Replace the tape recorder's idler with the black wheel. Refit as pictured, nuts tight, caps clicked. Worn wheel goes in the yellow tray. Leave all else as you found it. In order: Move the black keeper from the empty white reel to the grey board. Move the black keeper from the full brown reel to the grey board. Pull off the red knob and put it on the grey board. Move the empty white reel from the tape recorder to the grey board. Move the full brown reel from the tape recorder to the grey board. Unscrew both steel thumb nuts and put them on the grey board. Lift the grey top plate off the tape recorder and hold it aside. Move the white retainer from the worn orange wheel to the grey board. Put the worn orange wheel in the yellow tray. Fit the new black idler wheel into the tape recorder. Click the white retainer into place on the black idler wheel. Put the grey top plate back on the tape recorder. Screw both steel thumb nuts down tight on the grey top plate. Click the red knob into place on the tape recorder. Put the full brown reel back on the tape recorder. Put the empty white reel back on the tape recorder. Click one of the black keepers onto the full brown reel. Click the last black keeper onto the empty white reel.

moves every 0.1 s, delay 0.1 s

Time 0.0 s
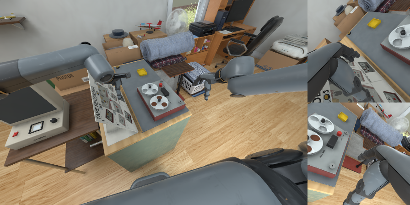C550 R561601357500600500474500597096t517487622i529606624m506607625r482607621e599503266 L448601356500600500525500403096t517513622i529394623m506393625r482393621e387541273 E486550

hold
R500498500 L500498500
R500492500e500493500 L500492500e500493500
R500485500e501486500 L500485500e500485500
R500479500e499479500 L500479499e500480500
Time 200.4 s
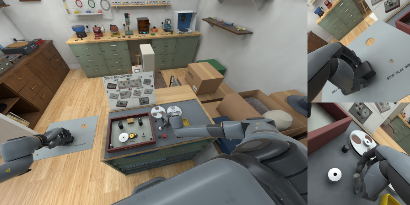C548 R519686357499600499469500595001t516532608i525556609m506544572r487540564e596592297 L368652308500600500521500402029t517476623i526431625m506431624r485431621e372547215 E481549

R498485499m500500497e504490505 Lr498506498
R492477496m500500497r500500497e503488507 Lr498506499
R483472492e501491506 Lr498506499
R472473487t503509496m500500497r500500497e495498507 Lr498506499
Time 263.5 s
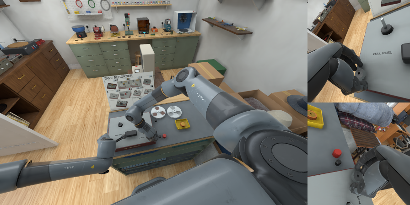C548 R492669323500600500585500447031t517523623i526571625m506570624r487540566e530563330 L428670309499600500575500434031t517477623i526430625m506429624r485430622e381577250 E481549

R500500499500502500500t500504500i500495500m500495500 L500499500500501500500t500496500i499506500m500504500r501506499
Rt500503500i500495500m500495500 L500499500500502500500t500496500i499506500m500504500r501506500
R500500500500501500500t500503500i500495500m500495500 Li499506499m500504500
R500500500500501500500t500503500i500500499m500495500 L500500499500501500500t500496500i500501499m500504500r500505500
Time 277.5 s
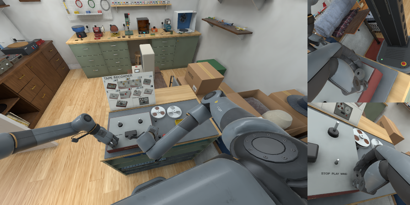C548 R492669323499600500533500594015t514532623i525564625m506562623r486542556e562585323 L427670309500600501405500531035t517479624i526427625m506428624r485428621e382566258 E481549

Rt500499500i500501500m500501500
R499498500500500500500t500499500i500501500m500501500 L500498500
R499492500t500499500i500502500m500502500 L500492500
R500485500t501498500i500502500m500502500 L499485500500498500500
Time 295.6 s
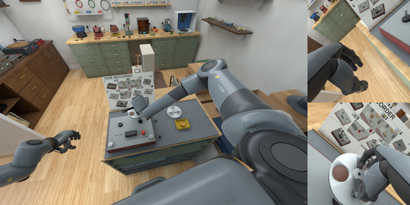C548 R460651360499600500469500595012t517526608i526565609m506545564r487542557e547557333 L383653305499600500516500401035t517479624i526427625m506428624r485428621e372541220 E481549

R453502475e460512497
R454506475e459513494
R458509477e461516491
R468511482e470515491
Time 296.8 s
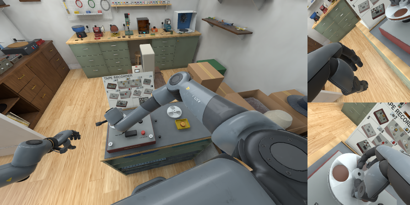C548 R435658346499600500469500595012t517526608i526565609m506545564r487542557e523566328 L383653305499600500516500401035t517479624i526427625m506428624r485428621e372541220 E481549

R500505500
R501505500
R501504500
R500504500
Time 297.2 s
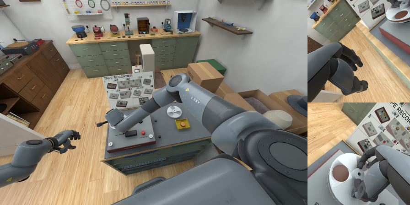C548 R435660346499600500469500595012t517526608i526565609m506545564r487542557e523568327 L383653305499600500516500401035t517479624i526427625m506428624r485428621e372541220 E481549

R500505500
R500505500
R500505500
R501505500
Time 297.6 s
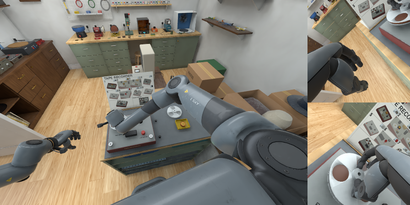C548 R435663346500600500469500595012t517526608i526565609m506545564r487542557e522570326 L383653305499600500516500401035t517479624i526427625m506428624r485428621e372541220 E481549

R501505500
R500505500
R500504500
R500504500
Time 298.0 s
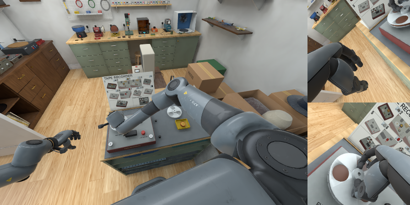C548 R435665346500600500469500595012t517526608i526565609m506545564r487542557e522571326 L383653305499600500516500401035t517479624i526427625m506428624r485428621e372541220 E481549

R500505500
R501505500
R501505500
R500505500
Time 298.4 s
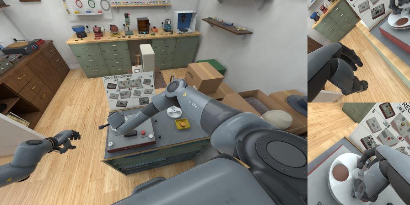C548 R435667346499600500469500595012t517526608i526565609m506545564r487542557e522573325 L383653305499600500516500401035t517479624i526427625m506428624r485428621e372541220 E481549

R500505500
R500504500
R500499500
hold
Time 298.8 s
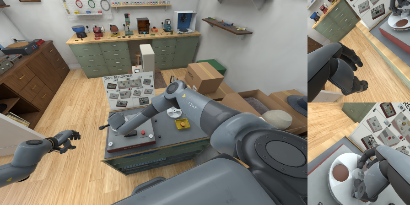C548 R434668346499600500469500595012t517526608i526565609m506545564r487542557e521574325 L383653305499600500516500401035t517479624i526427625m506428624r485428621e372541221 E481549

hold
hold
hold
hold
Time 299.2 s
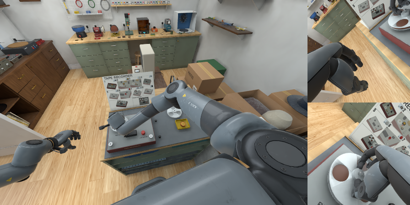C548 R435668346499600500469500595012t517526608i526565609m506545564r487542557e521574325 L383653305499600500516500401035t517479624i526427625m506428624r485428621e372541220 E481549

hold
R501500500t502511496i499489494
R501499500t501503499i500497499
Rt500499500i500501500
R500498500t500498500
R500491500t500497500i500502500
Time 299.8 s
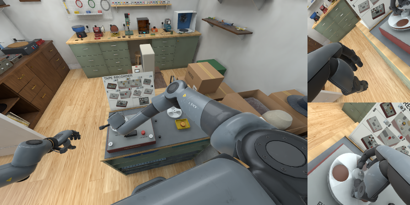C548 R435668346499600500469500595014t517525608i526566610m506545564r487542557e522574325 L383653305499600500516500401035t517479624i526427625m506428624r485428621e372541220 E481549

R502482501t500497500i500502500
R512475504t500494500i501507500m500500502r500499502
R523472508t500493500i501509500m500500506r500499505e525476513
R536478513t500495500r500499505e533475513
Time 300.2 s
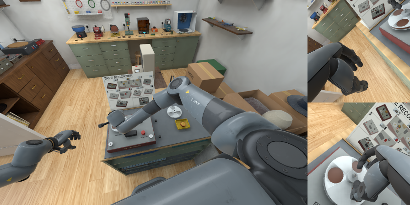C548 R438659347499600500469500595021t517520608i526570610m506545565r487542558e529566329 L383653305500600500516500401035t517479624i526427625m506428624r485428621e372541220 E481549

R546488516m500500506r500499506
R550496518m500500505r500499505
R551501518m500499504e544491502
R550505518r500500502e541492499
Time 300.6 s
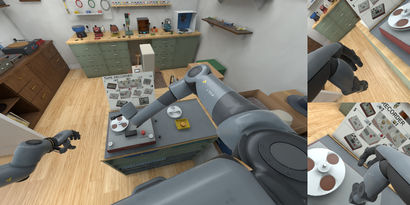C548 R458654355499600500469500595027t517517608i527576609m506544573r487540565e547560332 L383653305500600500516500401035t517479624i526427625m506428624r485428621e372541220 E481549

R550507518m500500502e538493497
R550510518m500500501e536495495
R549510518e534497493
R549511518e533498491
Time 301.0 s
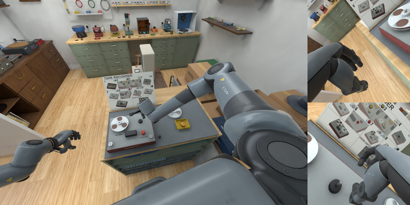C548 R480658363499600500469500595027t517517608i527576609m506544575r487540566e564558330 L383653305500600500516500401035t517479624i526427625m506428624r485428621e372541220 E481549

R549512518e531499490
R550514518e529500489
R549514518e525502489
R548514518e525503487
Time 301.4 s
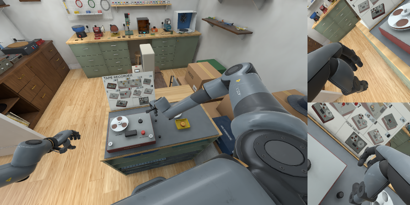C548 R501663372499600500469500595027t517517608i527576609m506544575r487540566e577557326 L383652305499600500516500401035t517479624i526427625m506428624r485428621e372541220 E481549

R548515518e520505489
R548516518
R548516518
R547516517
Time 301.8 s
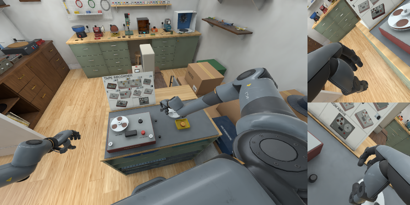C548 R523670380500600500469500595027t517517608i527576609m506544575r487540566e586561321 L383653305499600500516500401035t517479624i526427625m506428624r485428621e372541220 E481549

R545515516
R536512512
R525509508
R513505505
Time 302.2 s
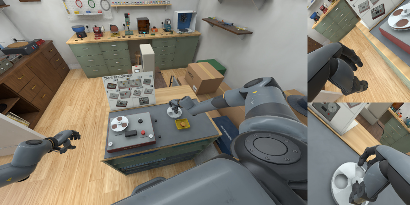C548 R540676387499600500469500595027t517517608i527576609m506544575r487540566e590566316 L383653305499600500516500401035t517479624i526427625m506428624r485428621e372541220 E481549

hold
hold
hold
hold
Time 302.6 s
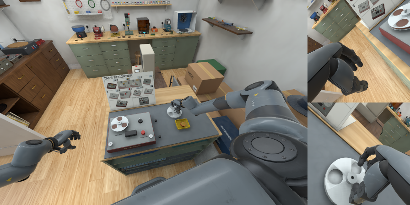C548 R542677387499600500469500595027t517517608i527576609m506544575r487540566e591566316 L383653305499600500516500401035t517479624i526427625m506428624r485428621e372541220 E481549

hold
hold
R499500501
hold
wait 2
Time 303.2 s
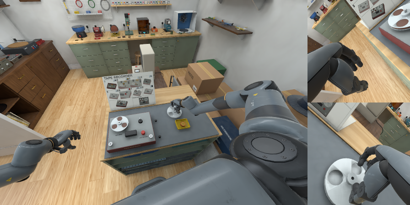C548 R542677388499600500469500595027t517517608i527576609m506544575r487540566e590567316 L383653305499600500516500401035t517479624i526427625m506428624r485428621e372541220 E481549

R500509499
R501517499
R500519498
R500515500
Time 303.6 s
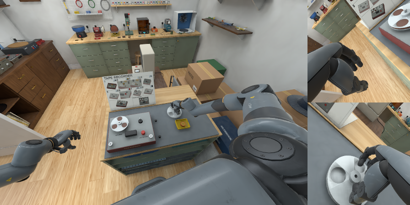C548 R542683387499600500469500595027t517517608i527576609m506544575r487540566e589572316 L383653305499600500516500401035t517479624i526427625m506428624r485428621e372541220 E481549

R500509500
hold
hold
hold
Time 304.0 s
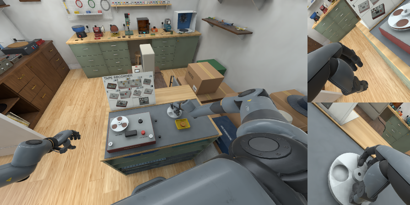C548 R542685388499600500469500595027t517517608i527576609m506544575r487540566e589574315 L383653305499600500516500401035t517479624i526427625m506428624r485428621e372541220 E481549

Ri500499500
hold
hold
R500501499
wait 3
Rt500505500i500495500
hold
Rt500505500i500495500
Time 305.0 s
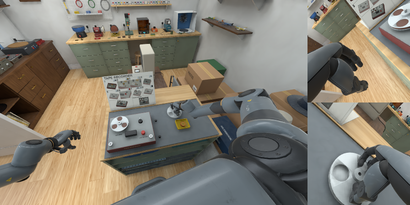C548 R542685387499600500469500595022t517520608i526572609m506544575r487540566e589574315 L383653305499600500516500401035t517479624i526427625m506428624r485428621e372541220 E481549

Ri500495500
Rt500502500i500495500
Rt500502500i500495500
Rt500503500i500498500
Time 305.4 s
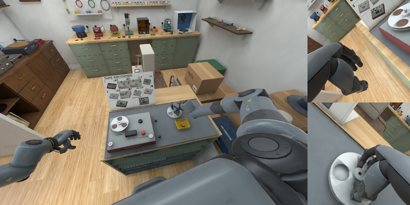C548 R542685387499600500469500595016t517523608i526567609m506544575r487540566e589574315 L383653305499600500516500401035t517479624i526427625m506428624r485428621e372541220 E481549

Rt500503500i500501500
Rt500504500
Rt500504500
Rt501501499i500497499
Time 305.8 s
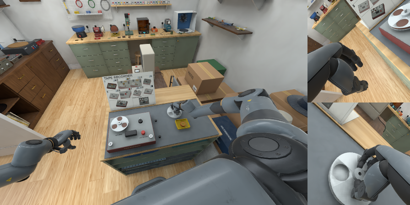C548 R542685387499600500469500595013t517526608i526568609m506544575r487540566e589574315 L383653305499600500516500401035t517479624i526427625m506428624r485428621e372541220 E481549

Rt501506498i499491497m500500497r500500498
Rt502511496i499486494r500500497
R500499500t502514495i499486493m500500497e498496503
R500493500t501511497i499489496m500500497r500500497
R497485499t501506498i500493497m500500497r500500497
